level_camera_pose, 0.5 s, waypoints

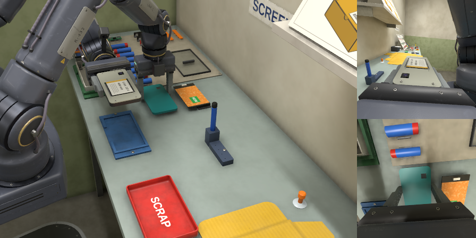R -63 616 1014, 0 100 0, 93 0 36, 76. L -142 490 822, 37 0 -93, -93 0 -37, 74. Base. Camera 640, 1 58 82, 100 -1 0
R484654503500600500593500536076 L464623456537500407407500463074 B500500500

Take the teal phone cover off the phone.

R484656503500600500593500536088 L464622456537500407407500463064
